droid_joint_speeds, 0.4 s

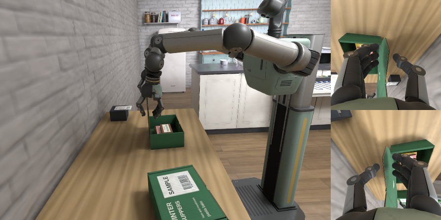R joints 113 18 -120 61 -67 29 -35, 715 -167 215, 15 14 -98, -98 16 -13, 29, tips 0 -24 145, 23 23 146, 0 22 146, -23 23 146. L joints 110 16 -118 56 -70 30 -43, 721 161 213, 14 -14 -98, 99 7 13, 32, tips 0 26 145, 23 -25 147, 0 -24 147, -23 -24 147. Torso joints 688. Base. Camera 752 1047 541, -11 -94 -34, -99 13 -3

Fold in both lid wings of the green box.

[-0.01, -0.02, -0.02, -0.04, 0.00, 0.03, -0.02, 0.82, 0.000, 0.006, 0.000, 0.000, -0.006, 0.001, 0.000, -0.008, 0.000, 0.000, -0.008, 0.000, -0.01, -0.02, -0.01, -0.04, 0.00, 0.03, -0.02, 0.81, 0.000, -0.008, 0.000, 0.000, 0.012, 0.000, 0.000, 0.012, 0.000, 0.000, 0.015, 0.000, -0.001, 0.000, 0.000, 0.000]
